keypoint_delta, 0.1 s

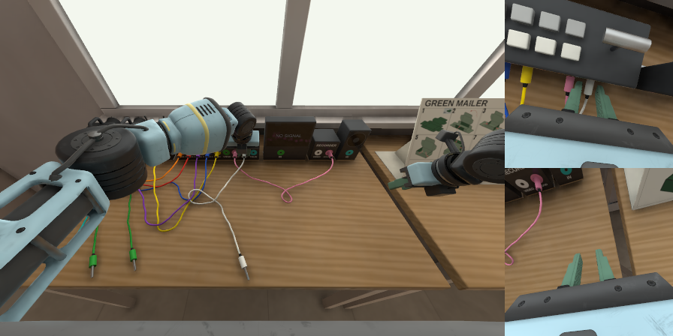R 415 377 299, 0 91 42, 100 1 0, 26. L -33 437 511, 0 92 39, 100 0 -1, 26. Base. Head 0 46. Camera 504, 0 72 70, 100 0 0

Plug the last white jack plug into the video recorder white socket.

R500500500 L495474483509500496509500504
